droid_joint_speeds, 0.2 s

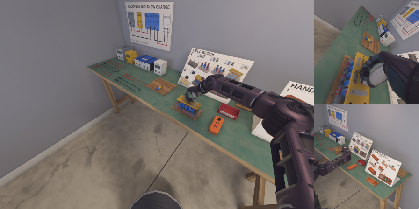R joints 90 31 -100 66 97 -45 -6, 646 -104 94, 0 -1 -100, 77 64 -1, 22, tips 12 23 104, 20 57 105, 5 57 104, -8 33 52, -17 33 48. Torso joints 652. Base. Camera 132 11 526, 70 12 -70, 17 -99 0

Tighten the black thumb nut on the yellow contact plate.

[0.33, -0.07, -0.53, 0.57, -1.47, -0.14, 3.03, 0.92, -0.001, 0.001, 0.001, 0.001, -0.004, -0.001, 0.000, -0.003, 0.001, 0.000, 0.000, -0.007, 0.001, 0.000, -0.007, -0.003, 0.000, 0.000, 0.00]
